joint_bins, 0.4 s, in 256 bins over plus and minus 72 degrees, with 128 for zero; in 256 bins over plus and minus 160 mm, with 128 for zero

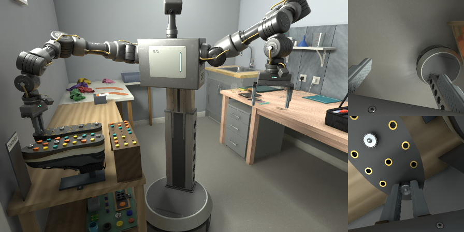R joints 104 34 -127 63 -68 23 11, 627 -420 204, 0 0 -100, 94 33 0, 17. L joints -12 122 5 120 -66 23 130, 366 516 328, 0 0 -100, 0 -100 0, 110. Torso joints 803. Base. Camera 1236 421 569, -89 -31 -34, -33 95 -1

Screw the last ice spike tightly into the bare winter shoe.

122 130 144 123 116 119 188 17 128 128 128 128 128 128 128 255 128 128 128 128
